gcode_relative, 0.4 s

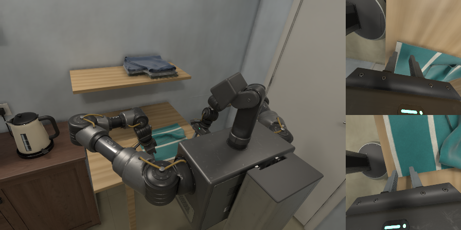R 444 -144 861, -1 38 -93, 100 2 0, 32. L 439 141 858, 0 -25 -97, 100 1 0, 32. Base. Camera -255 422 1623, 73 -41 -54, -45 -89 7

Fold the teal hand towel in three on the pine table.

T1 G91 G1 X-0.4 Y-0.1 Z-14.1 A0.0 B0.0 C0.7 S31.8
T2 G91 G1 X-0.7 Y-0.4 Z-12.5 A0.0 B0.1 C-0.5 S31.9
